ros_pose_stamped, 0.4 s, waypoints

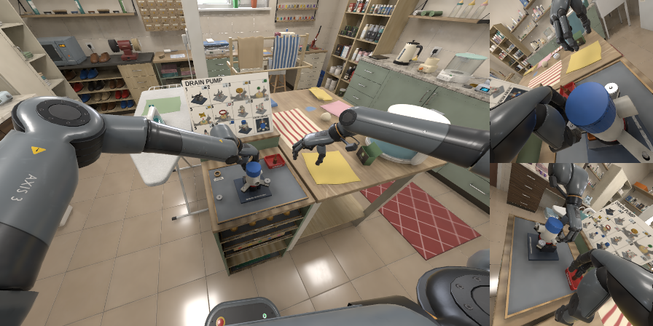R 570 -308 165, 1 1 -100, 55 84 1, 70, tips 16 3 124, 27 90 125, 6 90 125, -13 40 67. L 613 -82 100, 1 0 -100, -50 86 0, 15, tips 17 -29 123, 25 -60 124, 6 -60 124, -13 -42 57. Base. Head -6 46. Camera 130 -9 619, 70 -8 -71, -11 -99 0
right_pose: {position: {x: 0.5702, y: -0.3076, z: 0.1646}, orientation: {x: 0.284, y: 0.959, z: 0.004, w: 0.002}}
right_gripper: {position: 0.0699}
right_thumb: {thumb_x: 0.0164, thumb_y: 0.0035, thumb_z: 0.1236}
right_index: {index_x: 0.0275, index_y: 0.0898, index_z: 0.1245}
right_middle: {middle_x: 0.0056, middle_y: 0.0899, middle_z: 0.1245}
right_ring: {ring_x: -0.0131, ring_y: 0.0403, ring_z: 0.0666}
left_pose: {position: {x: 0.6131, y: -0.0823, z: 0.0995}, orientation: {x: -0.260, y: 0.966, z: 0.001, w: 0.003}}
left_gripper: {position: 0.0152}
left_thumb: {thumb_x: 0.0171, thumb_y: -0.0287, thumb_z: 0.1230}
left_index: {index_x: 0.0247, index_y: -0.0605, index_z: 0.1239}
left_middle: {middle_x: 0.0056, middle_y: -0.0603, middle_z: 0.1238}
left_ring: {ring_x: -0.0135, ring_y: -0.0418, ring_z: 0.0569}
base: {forward: 0.0000, left: 0.0000, turn_left: 0.000}
head: {pan: -0.111, tilt: 0.794}

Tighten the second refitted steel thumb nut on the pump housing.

right_pose: {position: {x: 0.5705, y: -0.3075, z: 0.1652}, orientation: {x: 0.284, y: 0.959, z: 0.004, w: 0.002}}
right_gripper: {position: 0.0697}
right_thumb: {thumb_x: 0.0165, thumb_y: 0.0035, thumb_z: 0.1236}
right_index: {index_x: 0.0280, index_y: 0.0899, index_z: 0.1245}
right_middle: {middle_x: 0.0056, middle_y: 0.0901, middle_z: 0.1245}
right_ring: {ring_x: -0.0132, ring_y: 0.0403, ring_z: 0.0667}
left_pose: {position: {x: 0.6142, y: -0.0806, z: 0.1014}, orientation: {x: -0.076, y: 0.997, z: 0.005, w: 0.001}}
left_gripper: {position: 0.0004}
left_thumb: {thumb_x: 0.0192, thumb_y: -0.0558, thumb_z: 0.1130}
left_index: {index_x: 0.0237, index_y: -0.0489, index_z: 0.1199}
left_middle: {middle_x: 0.0056, middle_y: -0.0486, middle_z: 0.1187}
left_ring: {ring_x: -0.0134, ring_y: -0.0423, ring_z: 0.0564}
head: {pan: -0.113, tilt: 0.794}
